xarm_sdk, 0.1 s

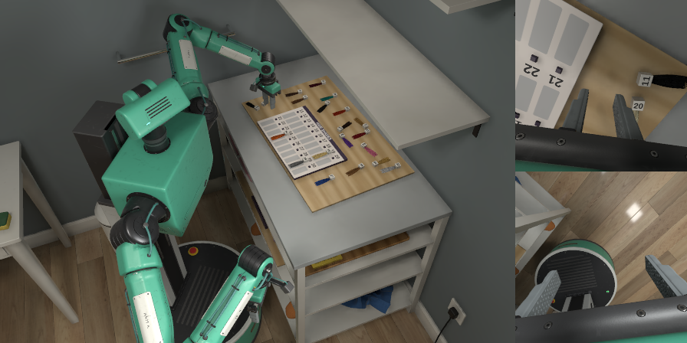R 424 -254 104, 1 -1 -100, -1 -100 1, 110. L 194 673 62, 0 0 -100, -83 56 -1, 32. Base. Camera 689 -875 1389, -24 64 -73, 96 28 -7
right.set_servo_cartesian([424.4, -253.6, 103.9, 179.5, -0.5, -0.6])
right.set_gripper_position(850)
left.set_servo_cartesian([194.2, 673.1, 61.7, -179.7, -0.1, -123.7])
left.set_gripper_position(250)
base.move(0.0, 0.0, 0.0)

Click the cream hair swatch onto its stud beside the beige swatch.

right.set_servo_cartesian([424.7, -253.5, 103.9, 179.5, -0.5, -0.6])
left.set_servo_cartesian([162.9, 711.8, 57.1, -180.2, 0.3, -118.6])
base.move(0.1, 0.0, 0.0)
